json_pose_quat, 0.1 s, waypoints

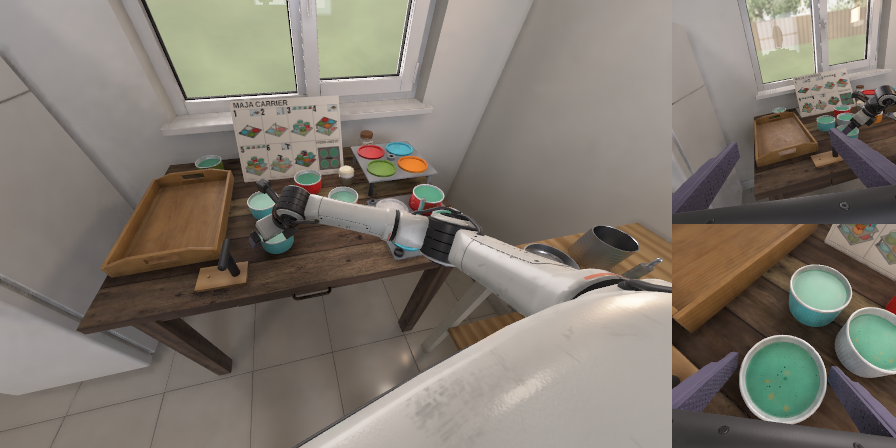R 639 -52 38, 56 18 -81, 31 -95 0, 128. L 312 377 339, 91 -36 -22, -37 -93 -1, 128. Base. Camera 144 -33 546, 64 -29 -72, -41 -91 0
{"right": {"position": [0.639, -0.052, 0.038], "rotation": [0.047, -0.940, -0.147, -0.304], "gripper": 0.128}, "left": {"position": [0.312, 0.377, 0.339], "rotation": [0.113, 0.768, -0.149, 0.612], "gripper": 0.128}, "base": [0.000, 0.000, 0.000]}

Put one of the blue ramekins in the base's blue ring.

{"right": {"rotation": [0.047, -0.941, -0.147, -0.300], "gripper": 0.091}}
